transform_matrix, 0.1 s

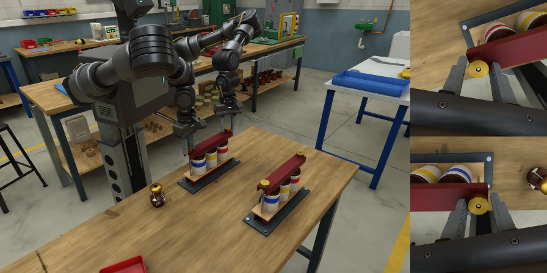R 360 -94 176, 0 0 -100, -7 -100 0, 35. L 422 121 176, 1 0 -100, -73 -68 -1, 35. Base. Camera 832 -769 695, -44 75 -49, 87 49 -3
right matrix: 0.998 -0.066 -0.003 0.360 -0.066 -0.998 0.002 -0.094 -0.003 -0.002 -1.000 0.176; gripper: 0.035
left matrix: 0.683 -0.730 0.009 0.422 -0.730 -0.683 -0.003 0.121 0.008 -0.005 -1.000 0.176; gripper: 0.035
base: 0.000 0.000 0.000

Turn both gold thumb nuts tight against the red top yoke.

right matrix: 0.891 0.454 -0.001 0.360 0.454 -0.891 0.002 -0.094 0.001 -0.002 -1.000 0.176
left matrix: 0.960 -0.279 0.010 0.421 -0.279 -0.960 0.002 0.121 0.009 -0.005 -1.000 0.176
